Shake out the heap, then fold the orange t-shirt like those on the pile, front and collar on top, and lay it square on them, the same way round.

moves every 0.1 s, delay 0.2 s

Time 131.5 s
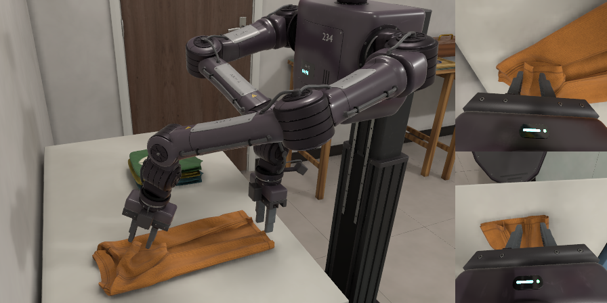C526 R528656467497600495541497409041e489561524 L453659451469595508594532487035e540565419

R495482507500502500500e494482507 L504487501
R491482508500504500504e494480508 L504486500499500500505
R486483509500506500500e492484512 L504487500
R482483510500508500505e492482516 L503486499500500500503
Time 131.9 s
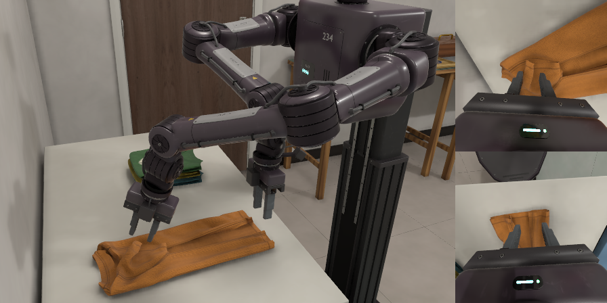C526 R526648469497600495538496407048e487552527 L454653450468595508594532486040e541562417

R477484511500510500500e491484519 L503487498
R472484512500512500504e491484522 L503486497500499500505
R469485512499515500500e492485523 L503486495500498499500
R467486512499516501505 L504487493500498498504
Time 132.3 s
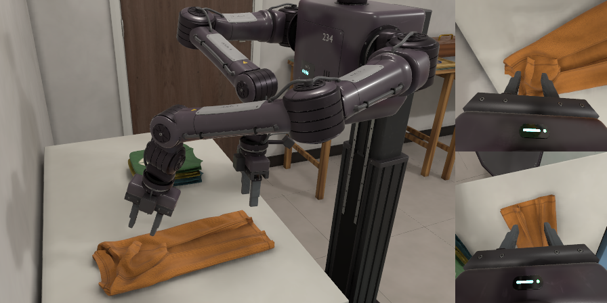C526 R516641474496600495523496403057e483545535 L455647449468595508594533487048e542559414

R465487512500517501500e494490522 L505487492499497498500
R464488511500518500505e497484519 L506487490499496498504
R464489508499517500500e498486517 L506486488499496498500
R466490506499516501504 L506486487499496497505
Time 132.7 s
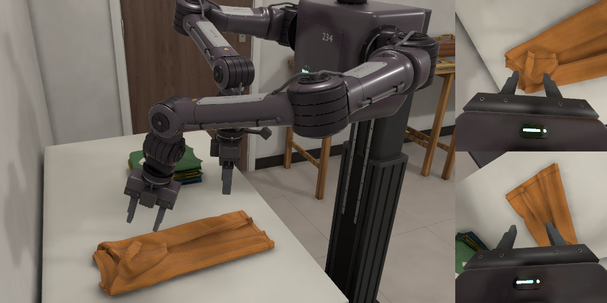C526 R500635478494600496497495400067e480539545 L457642445471595506595530491056e543556412

R469492505500516501500 L507488487498495497500
R470493503499515501500 L507488486498494497504
R472494501499514501500 L507488486499494497500
R473494500499513501505 L507490486499494498504
